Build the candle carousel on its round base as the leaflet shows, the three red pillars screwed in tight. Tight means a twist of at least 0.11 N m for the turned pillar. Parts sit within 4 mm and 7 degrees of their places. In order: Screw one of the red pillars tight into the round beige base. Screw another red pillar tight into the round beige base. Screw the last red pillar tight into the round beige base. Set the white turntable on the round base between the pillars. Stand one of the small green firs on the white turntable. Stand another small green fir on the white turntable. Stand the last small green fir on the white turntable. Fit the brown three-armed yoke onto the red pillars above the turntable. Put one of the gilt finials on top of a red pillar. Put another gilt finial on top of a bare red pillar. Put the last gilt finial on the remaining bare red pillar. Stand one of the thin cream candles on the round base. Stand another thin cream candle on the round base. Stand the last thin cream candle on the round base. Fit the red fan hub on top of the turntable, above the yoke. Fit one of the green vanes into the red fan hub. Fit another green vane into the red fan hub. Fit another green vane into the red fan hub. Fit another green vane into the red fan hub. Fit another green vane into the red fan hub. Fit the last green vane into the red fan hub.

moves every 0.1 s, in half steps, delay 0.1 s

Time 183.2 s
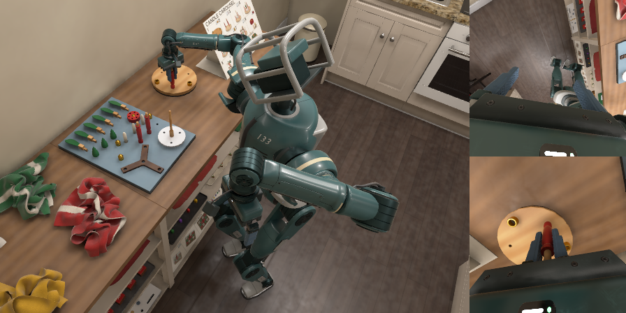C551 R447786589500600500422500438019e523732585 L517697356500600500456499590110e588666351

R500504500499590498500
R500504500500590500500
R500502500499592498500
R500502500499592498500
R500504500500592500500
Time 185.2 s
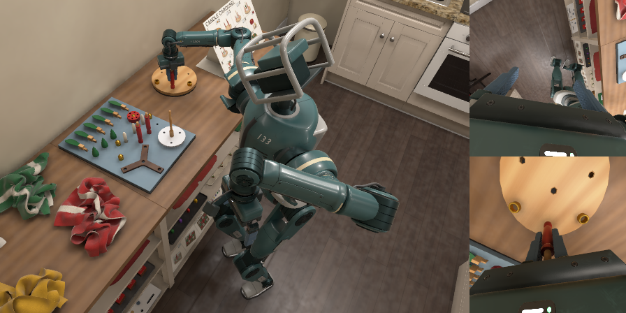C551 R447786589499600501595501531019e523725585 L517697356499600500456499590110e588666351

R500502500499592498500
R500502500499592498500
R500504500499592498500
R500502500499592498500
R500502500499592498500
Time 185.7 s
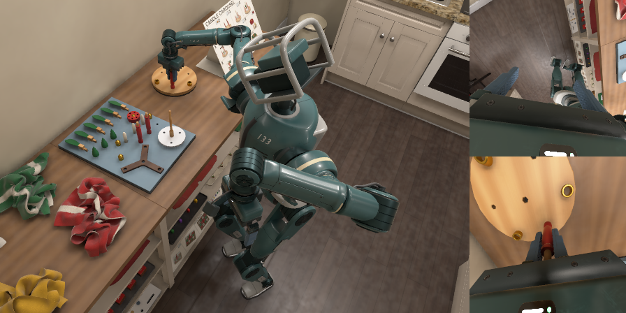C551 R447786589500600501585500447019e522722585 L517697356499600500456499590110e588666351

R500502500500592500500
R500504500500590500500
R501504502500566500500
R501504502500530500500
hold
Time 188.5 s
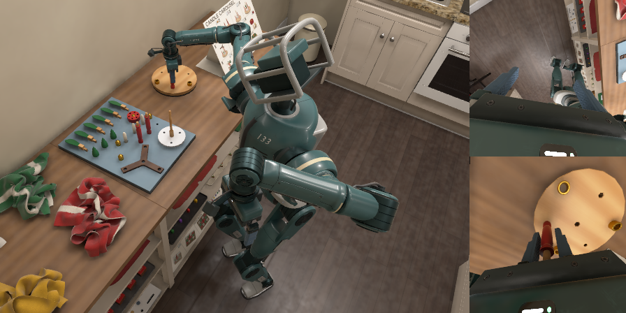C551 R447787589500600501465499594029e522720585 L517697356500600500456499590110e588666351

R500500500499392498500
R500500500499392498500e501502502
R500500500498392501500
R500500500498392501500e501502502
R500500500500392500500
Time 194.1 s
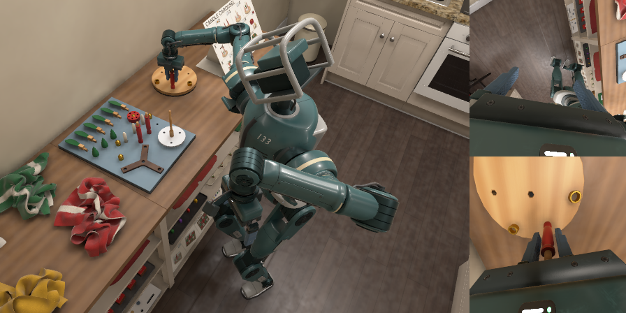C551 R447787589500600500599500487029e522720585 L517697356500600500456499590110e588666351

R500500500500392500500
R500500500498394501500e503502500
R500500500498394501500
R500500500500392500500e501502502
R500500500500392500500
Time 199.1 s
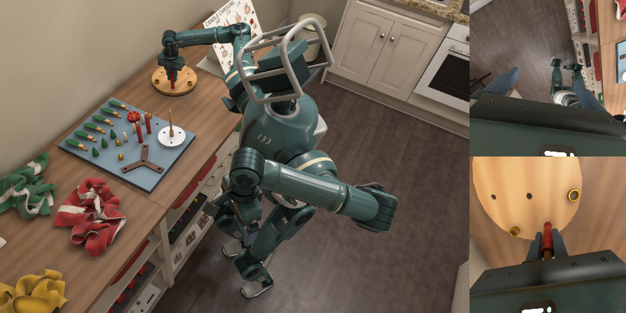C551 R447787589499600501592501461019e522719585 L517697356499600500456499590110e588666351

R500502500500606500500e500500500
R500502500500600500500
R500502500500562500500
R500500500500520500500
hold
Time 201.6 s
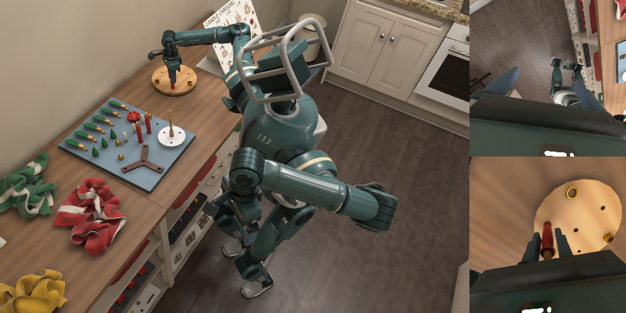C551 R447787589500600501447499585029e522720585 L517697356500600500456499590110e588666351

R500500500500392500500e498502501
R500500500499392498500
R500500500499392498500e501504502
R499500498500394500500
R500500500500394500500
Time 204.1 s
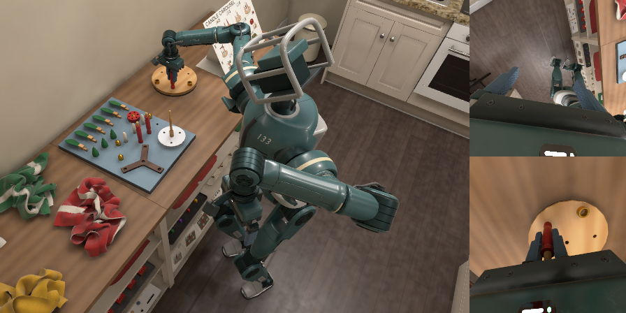C551 R447787589499600500421500561019e522720585 L517697356500600500456499590110e588666351

R501502502502608499500
R501502502502608499500e501502502
R501502502502608499500
R500502500502608499500
R500502500502606499500e498500501
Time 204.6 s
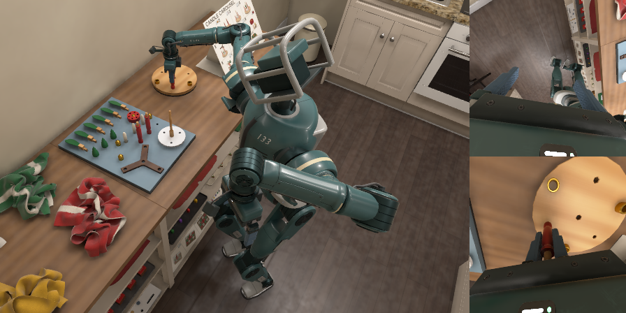C551 R447787589499600500512500599019e522720585 L517697356500600500456499590110e588666351

R500502500502606499500
R500502500500608500500e501504502
R500502500500608500500
R500502500502608499500
R500502500500608500500e498500501
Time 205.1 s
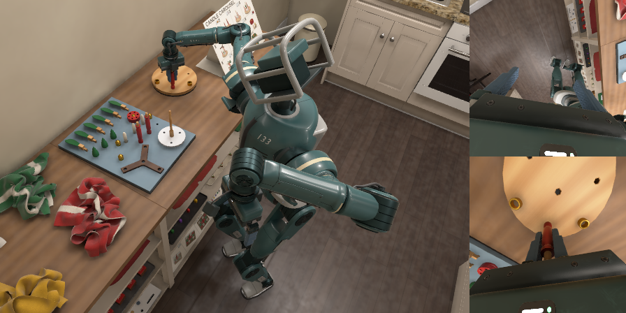C551 R447788589499600500591500541019e522720585 L517697356499600500456499590110e588666351

R500502500500606500500
R500502500500606500500e498504501
R500502500500608500500
R500502500500608500500e498502501
R500502500500608500500
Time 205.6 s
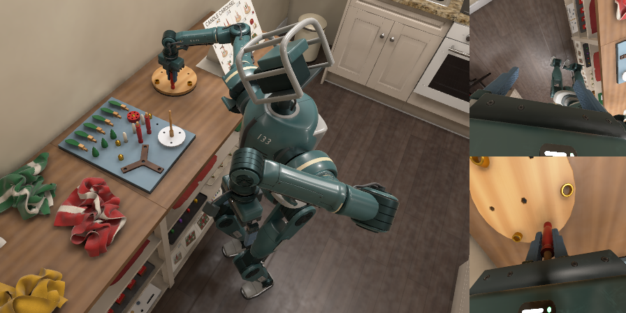C551 R447788589499600500582501443019e522720585 L517697356500600500456499590110e588666351

R500502500500600500500e498502501
R500502500500562500500
hold
hold
hold
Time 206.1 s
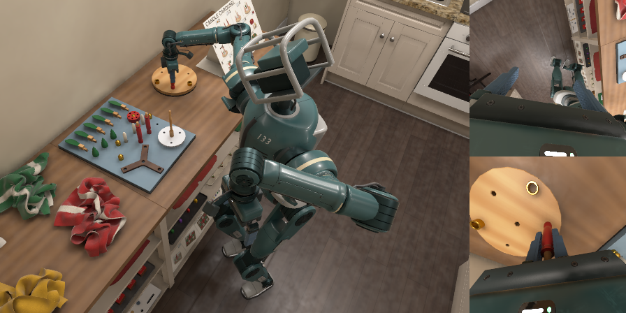C551 R447788589499600500527500404019e522720585 L517697356500600500456499590110e588666351

R500502500500456500510
R500502500500412500500e498500501
R497500500500396500500
R499498498500396500500e500502500
R500500500500396500500
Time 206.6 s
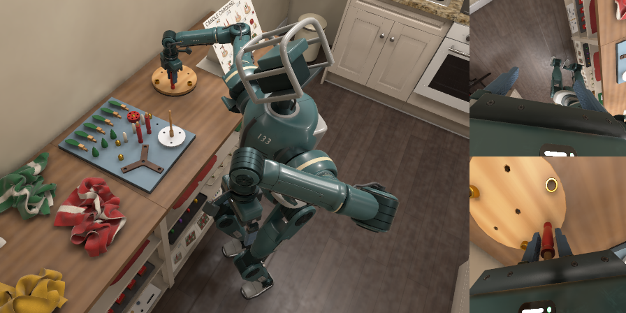C551 R447788589500600500572500431029e522719585 L517697356500600500456499590110e588666351

R500500500500396500500
R500500500500396500500e501502502
R500500500500396500500
R500500500500396500500e501504502
R500500500500396500500
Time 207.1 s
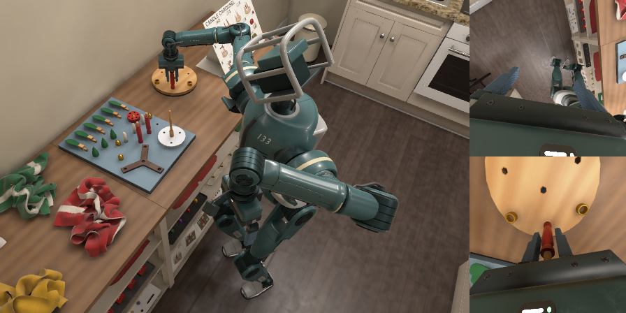C551 R447788589500600500597500523029e522720585 L517697356500600500456499590110e588666351

R500500500500398500500
R500500500500398500500e503498500
R500500500500396500500
R500500500500396500500e503502500
R500500500500396500500
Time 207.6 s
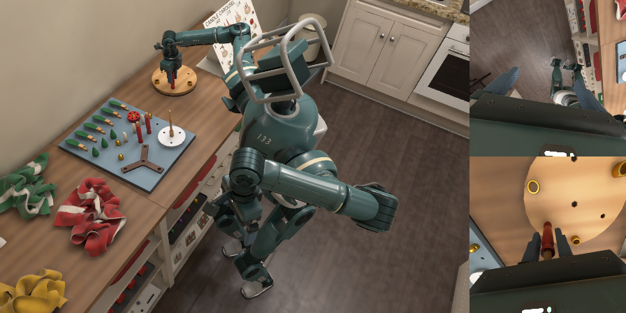C551 R447788589500600501534500594029e522719585 L517697356500600500456499590110e588666351

R500500500500396500500e501504502
R500500500500396500500
R500500500500396500500
R500500500500396500500e498502501
R500500500500398500500
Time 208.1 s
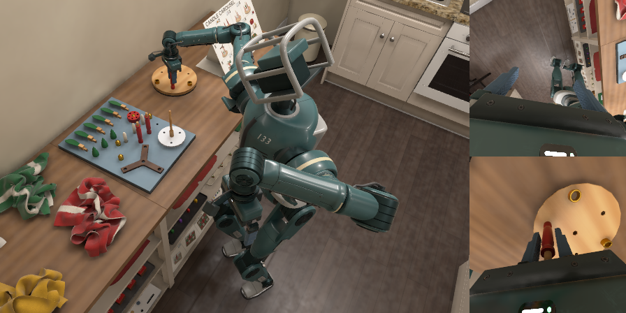C551 R447788589499600501440499580029e522719585 L517697356500600500456499590110e588666351

R500500500500398500500e498504501
R500500500499396498500
R500500500499396498500e496502501
R500500500500404500500
R500500500500440500500
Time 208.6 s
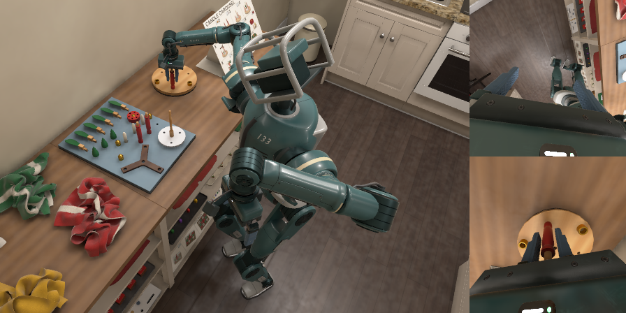C551 R447788589500600500400500493029e522720585 L517697356500600500456499590110e588666351

R500500500500480500500
hold
hold
R500500500500538500471
R500500500500578500500e498504501
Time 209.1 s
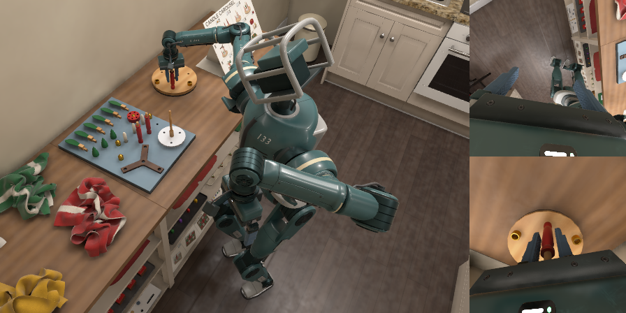C551 R447788589499600500405500467029e522719585 L517697356500600500456499590110e588666351

R500500500500590500500
R500502500500590500500e501504502
R500502500500592500500
R500502500500588500500
R500502500500566500500e498502501
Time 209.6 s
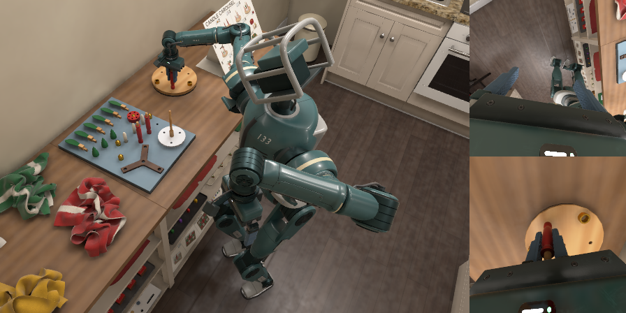C551 R447788589499600500411499546019e522720585 L517697356500600500456499590110e588666351

R500502500500542500500
R501502502500532500500
R500502500500530500500
R500502500500530500500
R500502500500534500500
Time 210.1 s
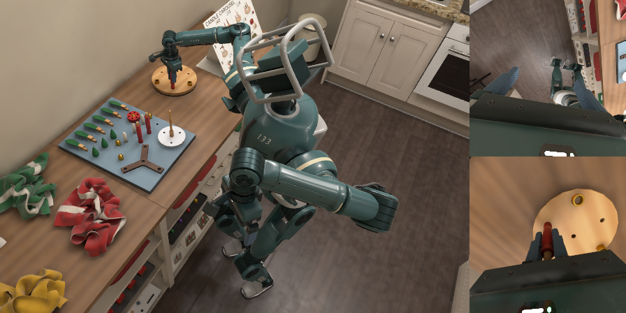C551 R447788589499600500440500580019e522720585 L517697356500600500456499590110e588666351

R500502500500554500500e498504501
R500504500500574500500
R500504500500564500500
R500504500500542500500
R500504500500532500500e503504500
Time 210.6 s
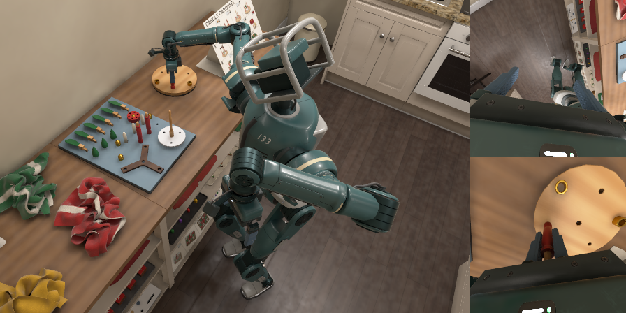C551 R447788589499600500488500599019e522719585 L517697356499600500456499590110e588666351

R500504500500530500500
R500504500500528500500
R500504500500530500500
R500504500500536500500
R500504500500540500500e501506502
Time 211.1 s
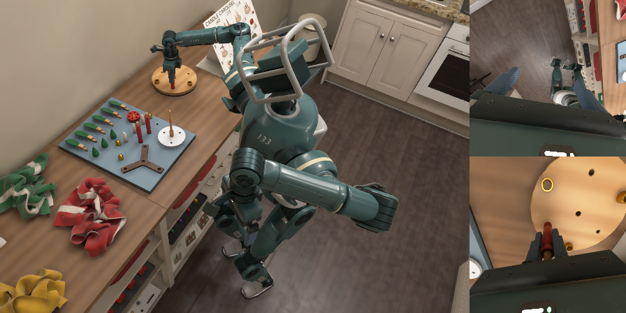C551 R447788589499600500518500598019e522719585 L517697356499600501456499590110e588666351

R500504500500542500500
R500504500500542500500
R500504500500542500500
R500504500500544500500
R500504500500544500500e498504501
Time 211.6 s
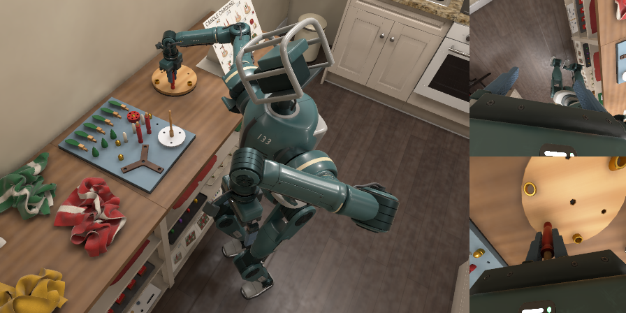C551 R447788589499600500555500584019e522719585 L517697356499600500456499590110e588666351

R500504500500540500500
R500504500500530500500
R500504500500520500500
R500504500500514500500
R500504500500514500500
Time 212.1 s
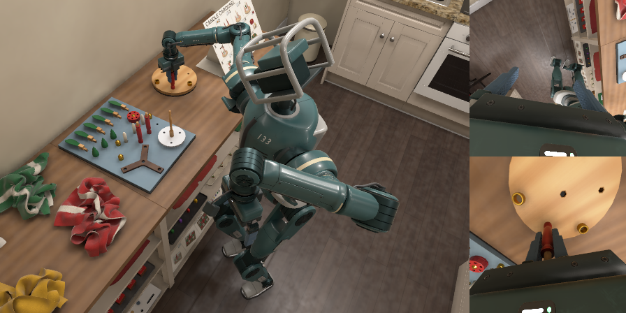C551 R447788589499600500579500561019e522719585 L517697356499600500456499590110e588666351

R500504500500514500500
R500504500500516500500
R500504500500526500500
R500504500500536500500e498506501
R500504500500540500500
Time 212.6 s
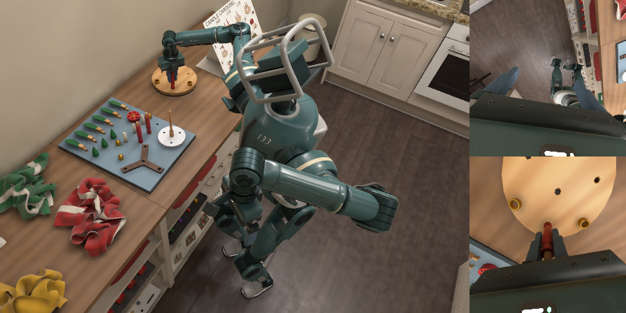C551 R447788589499600500589501546019e522719585 L517697356499600500456499590110e588666351

R500504500500542500500
R500504500500544500500
R500504500500544500500
R500504500500542500500e498506501
R500504500500540500500
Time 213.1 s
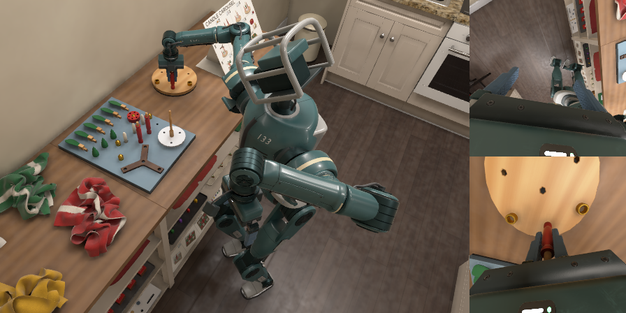C551 R447788589499600500600501507019e522719585 L517697356499600500456499590110e588666351

R500504500500532500500
R500504500500520500500
R500504500500514500500
R500500500500494500500
hold
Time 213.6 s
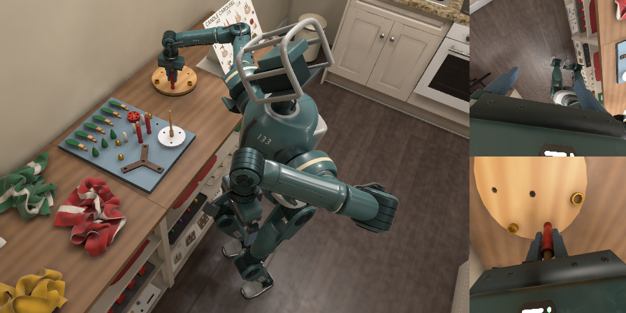C551 R447788589499600500598501480019e522719585 L517697356499600500456499590110e588666351

hold
hold
hold
R500502500500526500500
R500504500500548500500
R500504500500536500500
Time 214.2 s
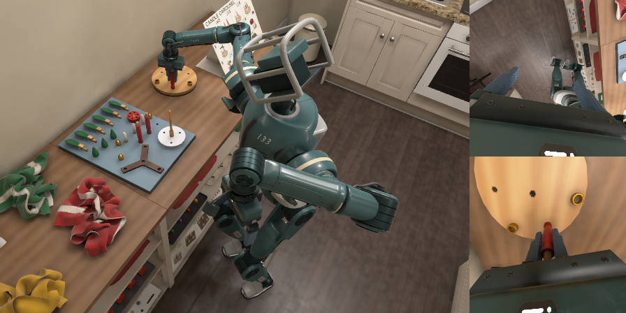C551 R447788589499600500597501477019e522719585 L517697356500600500456499590110e588666351

hold
hold
hold
hold
R500504500500508500500e498510501
R500504500500516500500
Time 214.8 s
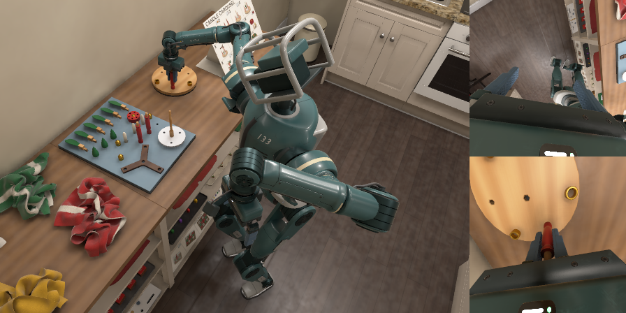C551 R447788589499600500593501463019e522719585 L517697356500600500456499590110e588666351

hold
R500504500500504500500
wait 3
R500500500500500500500
hold
hold
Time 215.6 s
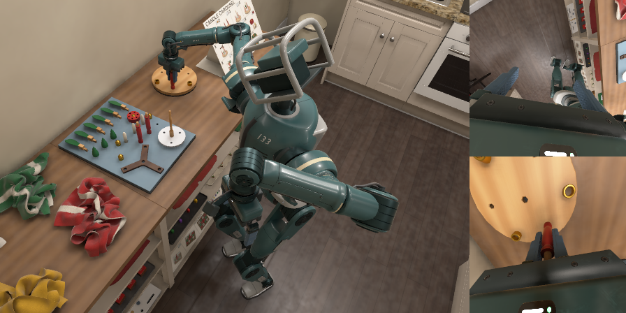C551 R447788589499600500590501456019e522720585 L517697356500600500456499590110e588666351

hold
R500502500500500500521
hold
R500502500500502500500
hold
hold
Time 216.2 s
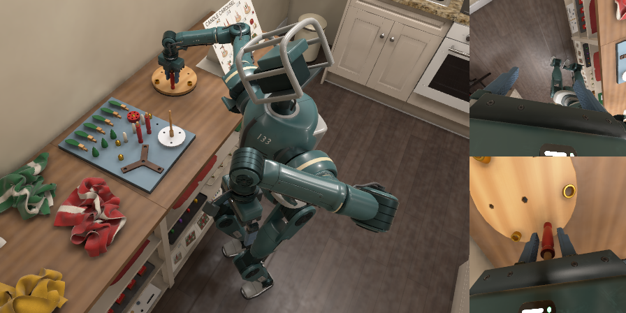C551 R447788589499600500590501456040e522720585 L517697356500600500456499590110e588666351

hold
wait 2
R498490501
R498468501
R499444498
R500420493500498500500e507496500
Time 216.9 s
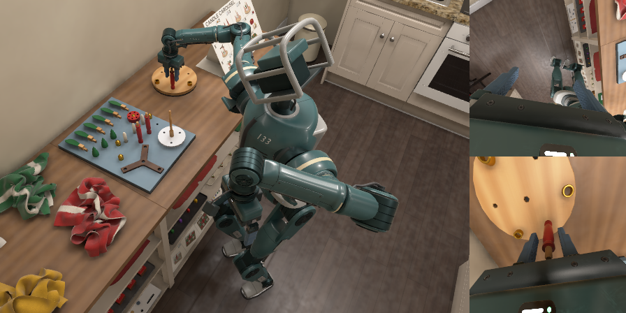C551 R447783590499600500590501456040e522719585 L517697356500600500456499590110e588666351

R496418478500492500500e497498500
R486440446500482500500e487498499
R477464418500476500500e474498499
R475482404500474497500e462498498
R478490402500472497500e456504497
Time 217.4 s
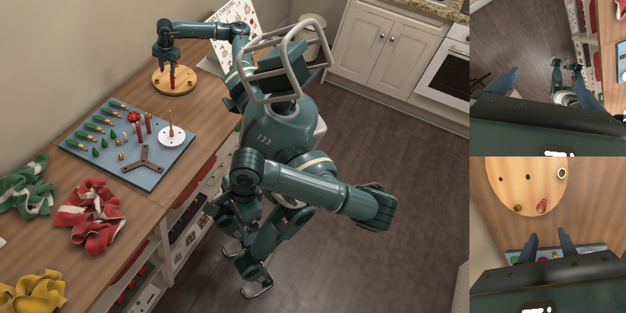C551 R444767576499600500595501469040e520718585 L517697356500600500456499590110e588666351

R477490400500472500500
R477492400497472500500
R475492402497472500500
R476492403500474500500
R476492403500474500500
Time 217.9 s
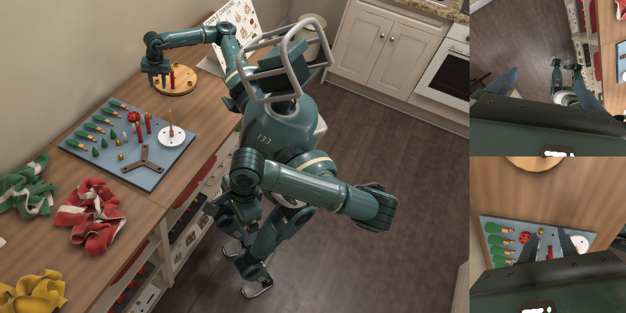C551 R437765548500600500600500495040e506718583 L517697356500600500456499590110e588666351

R475492402499472498500
R475492402499472498500
R478498409500474500500
R483514426500478500500
R487526448498482501500
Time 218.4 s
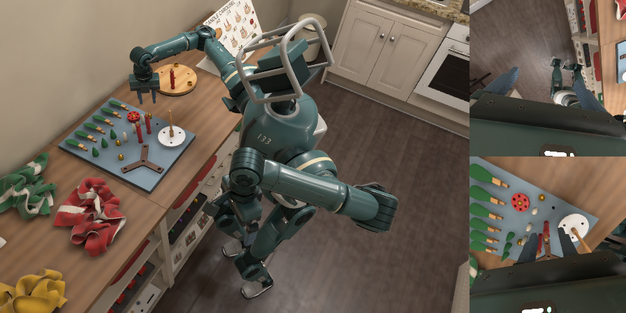C551 R431763522500600501598500521040e485719575 L517697356500600500456499590110e588666351

R494528475
R499520496
hold
hold
R500500500
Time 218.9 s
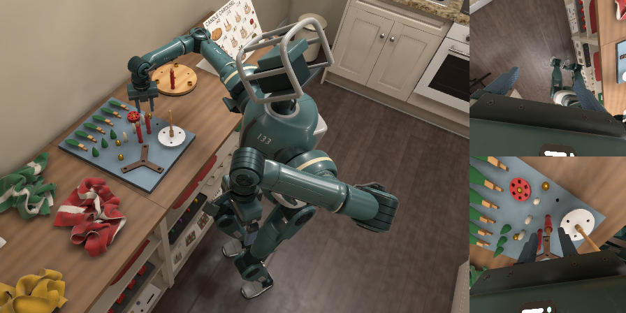C551 R430768517500600500596500526040e481720573 L517697356500600500456499590110e588666351

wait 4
R502506496
R502516493500498497500
R502530496
R500544500500500500500
R500562500
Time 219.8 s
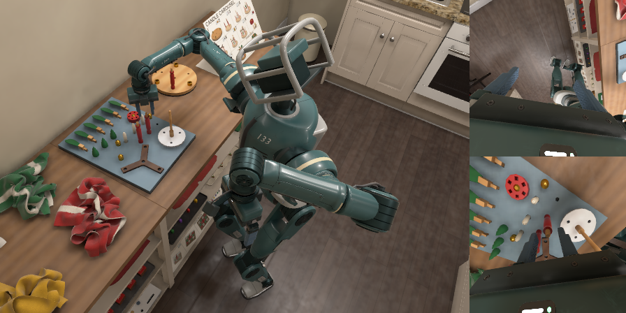C551 R430773516501600500596499527040e480721572 L517697356500600500456499590110e588666351

R502572499
R500558500
R500538500
R501518502
hold
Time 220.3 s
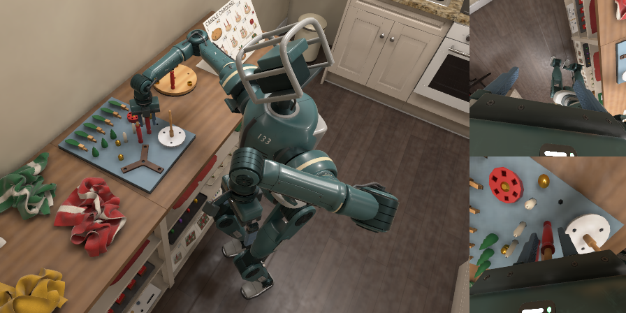C551 R430788516501600500596499527040e480723572 L517697356500600500456499590110e588666351

R500500500
hold
R500500500500500500460
hold
hold
hold
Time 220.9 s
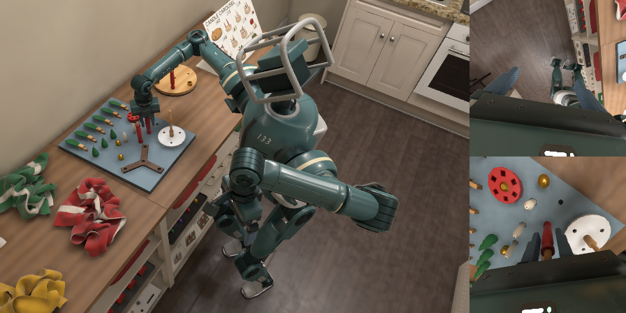C551 R430788516501600500596499527026e480723572 L517697356500600500456499590110e588666351

hold
hold
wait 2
R500486500
R500470503
R500454520
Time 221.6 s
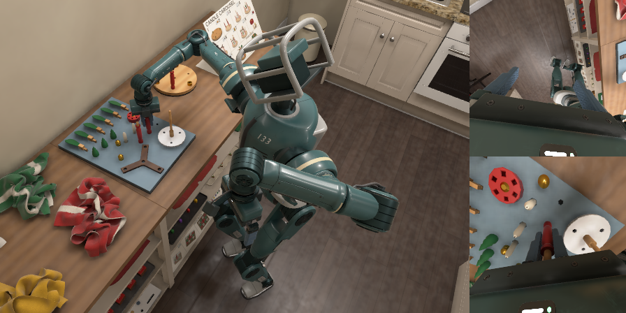C551 R430787516501600500596499527019e480723572 L517697356500600500456499590110e588666351

R501446542
R500460567
R498478588
R500490599e553492528
R501496600e550496525
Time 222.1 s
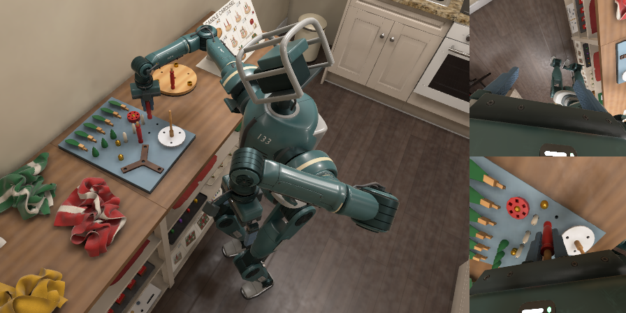C551 R430776531501600500596499527019e489719577 L517697356500600500456499590110e588666351

R501500600e546498519
R499502600
R499502600
R500500599
R500500599
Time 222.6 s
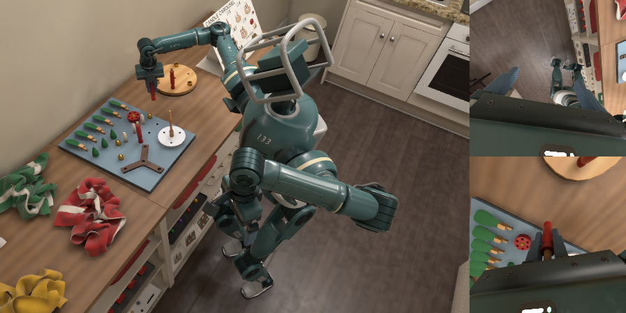C551 R430776559501600500596499527019e501718582 L517697356500600500456499590110e588666351

R500502602
R500502602
R499500600503500500500e501506502
R499500600
R499502600
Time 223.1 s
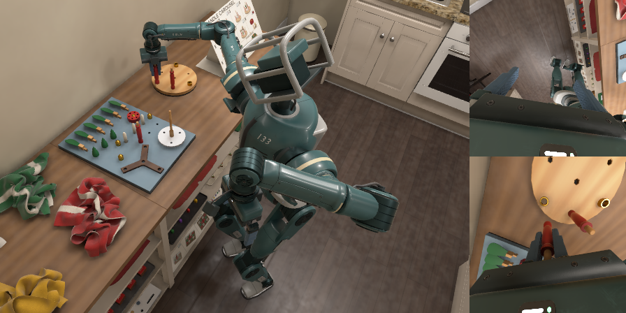C551 R430776587501600500596499527019e505717583 L517697356499600500456499590110e588666351

R500504599
R499506597
R499518583
R500528564
R499528536
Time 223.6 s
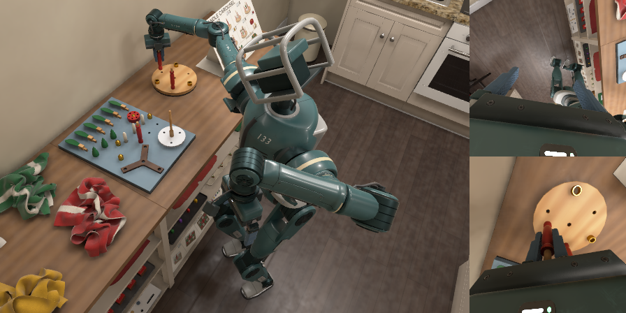C551 R430779613501600500596499527019e498718581 L517697356499600500456499590110e588666351

R498522511
R500512500
hold
hold
hold
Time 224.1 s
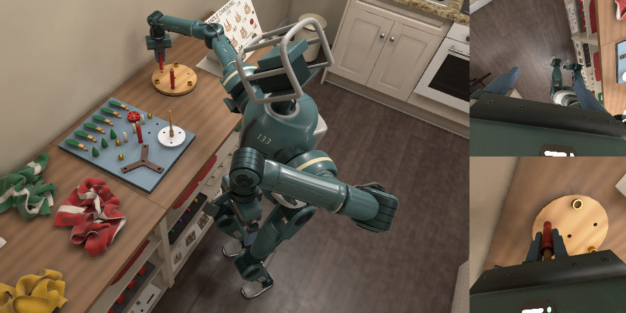C551 R430783618501600501596499527019e495719580 L517697356499600500456499590110e588666351

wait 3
R499502498498500501500
R500506497497500502500
R502510499497500502500
R501512502
R500512500498500501500
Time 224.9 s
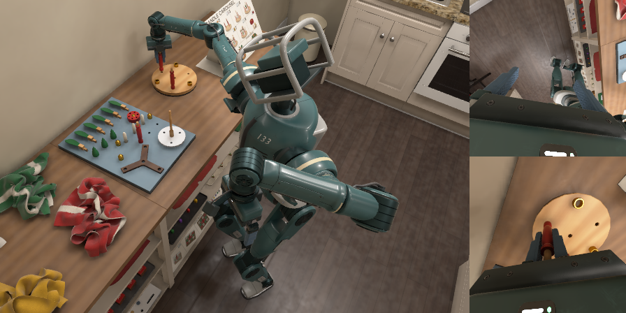C551 R430785617500600499596501527019e495719580 L517697356500600500456499590110e588666351

hold
R500502500
hold
hold
R500500500498512501500
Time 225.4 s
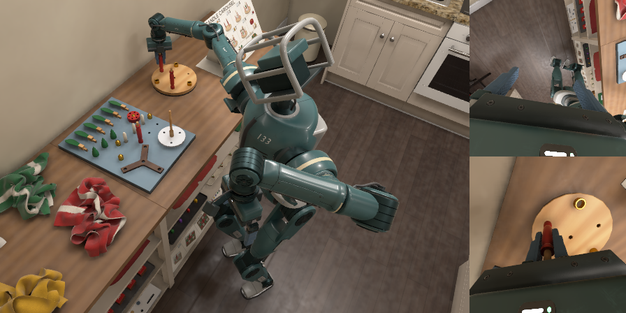C551 R430786617499600499596501527019e495719580 L517697356500600500456499590110e588666351

R500502500498548501500
R500502500498580501500
R500502500497590500500
R500502500497592500500
R502502499500594500500
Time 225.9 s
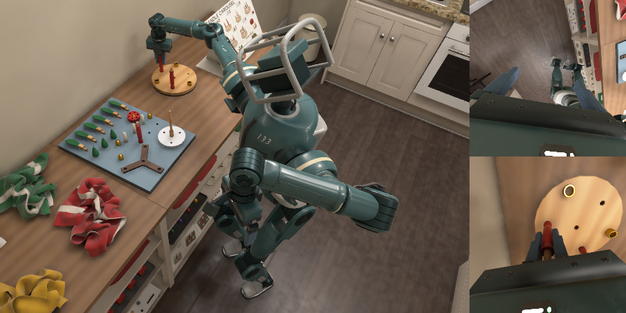C551 R430786617499600499597501477019e495719580 L517697356500600500456499590110e588666351

R502502499499594498500
R500502500497592500500
R500502500499592498500
R502502499499594498500
R502502499499594498500
